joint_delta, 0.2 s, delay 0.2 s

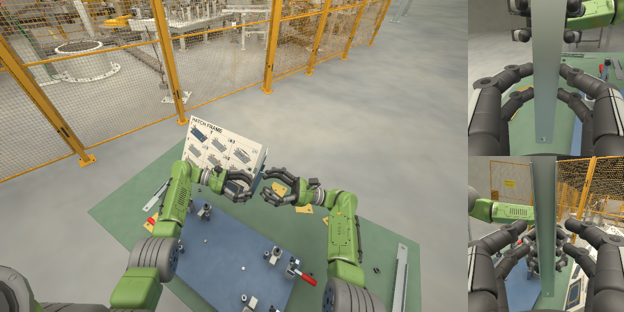R joints 18 -16 69 35 142 -125 33, 509 -79 1165, 14 98 15, 97 -16 17, 46, tips 19 -31 146, 18 31 146, -18 31 147, -18 -31 146. L joints 3 7 45 39 126 -126 34, 528 -27 1103, -14 -98 -14, -97 17 -17, 25, tips 18 21 146, 18 -21 146, -18 -21 146, -18 21 146. Torso joints 825. Base. Camera 116 5 1675, 71 5 -70, 6 -100 0

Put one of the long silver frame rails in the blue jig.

R467487505516470554471499i500500500 L500500501500501500501485t500478490i500532483m500532484r500468484 B500500500
